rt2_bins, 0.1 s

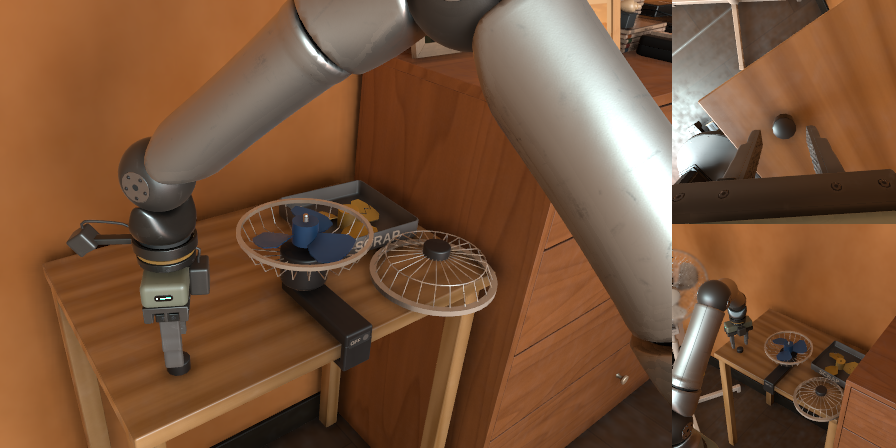R 562 203 45, 0 0 -100, 89 -45 0, 48. Camera 34 387 521, 68 -54 -49, -60 -80 6

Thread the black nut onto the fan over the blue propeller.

0 128 128 123 128 128 128 144
